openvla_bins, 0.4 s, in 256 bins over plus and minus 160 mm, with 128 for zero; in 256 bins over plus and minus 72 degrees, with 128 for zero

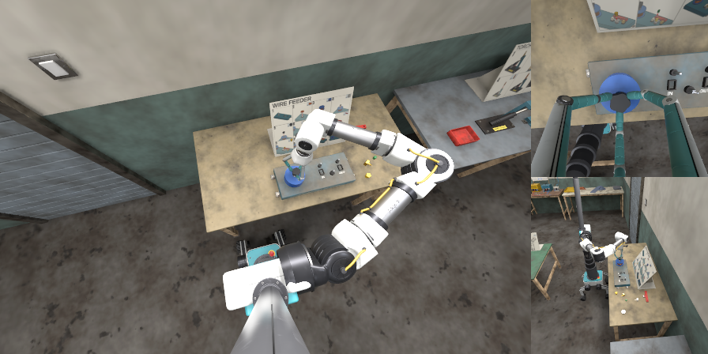R 144 -27 903, 0 36 93, 94 33 -13, 33, tips 0 -21 198, 20 11 199, -20 12 199. Base. Camera 976, 0 -36 -93

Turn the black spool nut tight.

128 128 128 128 158 207 26 128 128 128 127 129 127 128 128 128 128 128 128
